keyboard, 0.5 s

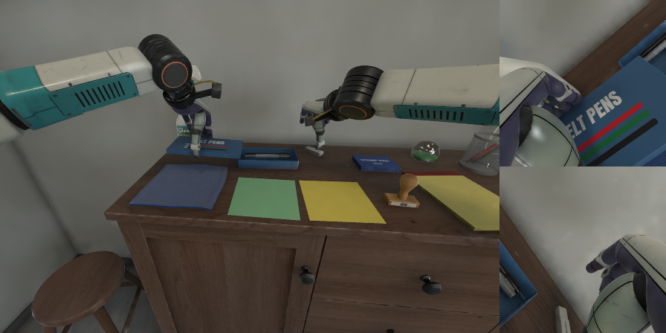R 170 200 564, 8 90 43, -27 -40 88, 54, tips 15 -1 122, 16 100 120, 6 36 86, -9 32 78, -18 32 70. L -122 211 510, 0 100 0, -9 0 -100, 90, tips 16 6 123, 21 -99 120, 4 -98 123, -12 -98 120, -28 -93 102. Camera 299, 0 48 88, 100 0 0

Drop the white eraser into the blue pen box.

R> d25 f14 w33 k6 q9 l17 x1 index 0 -2 0 middle 0 0 1 L> x15
